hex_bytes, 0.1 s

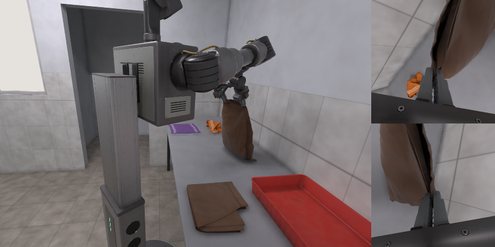R 401 219 1177, 43 76 48, 59 -64 48, 4. L 303 218 1291, 54 76 36, -55 65 -53, 5. Base. Camera 638, 1 30 95, 100 -4 0

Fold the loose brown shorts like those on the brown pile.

8207667FB813801805FFF7D78957F97F28037FEFFF800800800
